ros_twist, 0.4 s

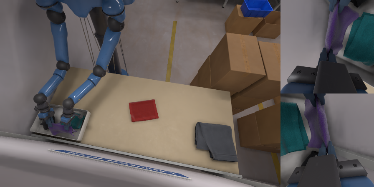R 767 -184 157, 63 18 -76, 77 0 64, 10. L 766 -53 157, 63 -17 -76, -77 0 -64, 9. Base. Camera 848 521 1186, -41 -7 -91, -18 98 0

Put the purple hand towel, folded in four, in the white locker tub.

right_twist: {linear: {x: -0.002, y: -0.001, z: -0.052}, angular: {x: -0.01, y: -0.01, z: -0.03}}
right_gripper: {position: 0.006}
left_twist: {linear: {x: 0.002, y: 0.000, z: -0.052}, angular: {x: 0.00, y: 0.00, z: 0.00}}
left_gripper: {position: 0.006}
cmd_vel: {linear: {x: 0.000, y: 0.000}, angular: {z: 0.000}}
